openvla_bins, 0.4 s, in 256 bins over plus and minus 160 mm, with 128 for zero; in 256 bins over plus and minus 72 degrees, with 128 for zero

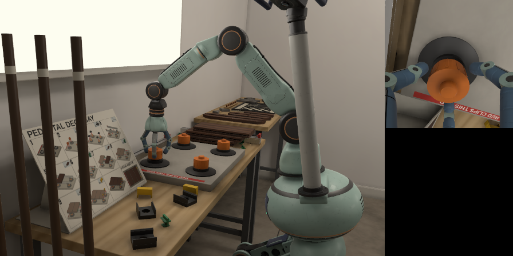R -150 97 1449, -5 98 21, 87 15 -48, 69, tips 0 -43 147, 37 21 146, -37 21 147. Base. Camera 499, 5 -97 -22

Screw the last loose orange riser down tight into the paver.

128 128 128 128 124 127 96 128 133 128 124 126 128 133 126 128 128 128 128
